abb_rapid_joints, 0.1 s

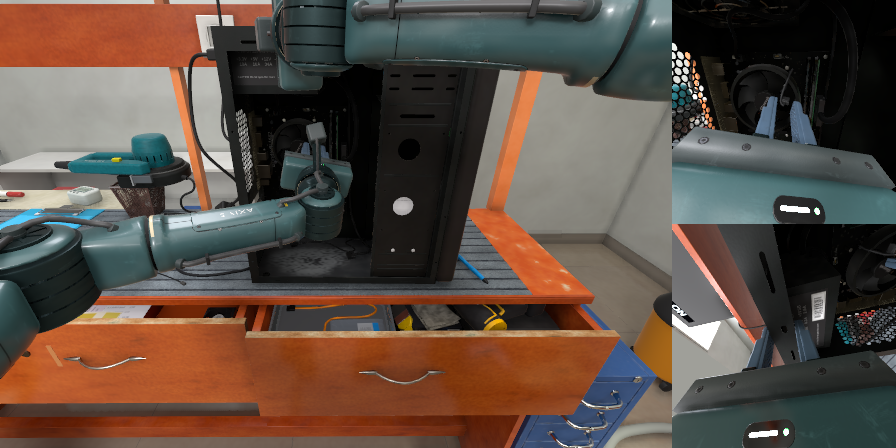R joints 126 9 -101 80 37 -51 -2, 631 73 1377, 96 29 0, 0 0 -100, 30. L joints 89 14 -91 77 -9 -70 -99, 712 44 1195, 99 10 14, 13 -97 -22, 20. Torso joints 404. Base. Head 0 29. Camera 122 1 1359, 88 0 -48, 0 -100 0
T_ROB_R: MoveAbsJ [125.8,9.1,-101.4,80.2,36.8,-51.3,-2.1], vmax, fine, tool0;
T_ROB_R: g_MoveTo 29.8;
T_ROB_L: MoveAbsJ [89.1,13.6,-90.9,77.4,-9.5,-70.1,-98.8], vmax, fine, tool0;
T_ROB_L: g_MoveTo 20.2;
Set_torso [404.2];
Set_base [0.0,0.0,0.0];
Set_head [0.1,28.5];

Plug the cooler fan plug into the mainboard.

T_ROB_R: MoveAbsJ [126.0,9.4,-101.2,80.6,37.1,-51.4,-2.3], vmax, fine, tool0;
T_ROB_R: g_MoveTo 0.2;
T_ROB_L: MoveAbsJ [89.2,13.7,-90.9,77.8,-9.5,-70.3,-98.9], vmax, fine, tool0;
